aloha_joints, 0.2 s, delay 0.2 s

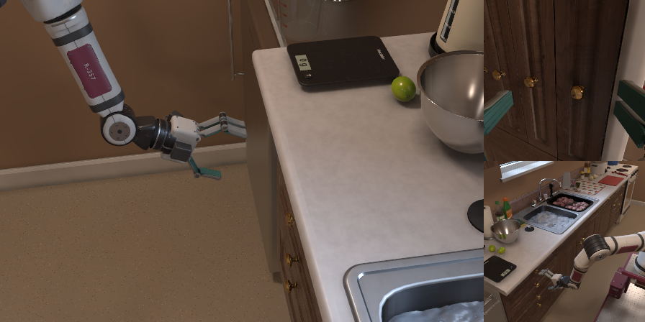R joints 34 74 -21 106 42 -49 106, 483 -565 820, -1 -90 -44, 0 -44 90, 120. Torso joints 487. Camera -488 -486 1667, 74 -8 -67, -13 -99 -4
[0.588, 1.296, -0.362, 1.854, 0.735, -0.852, 1.845, 1.00, 0.487]

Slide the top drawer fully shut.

done
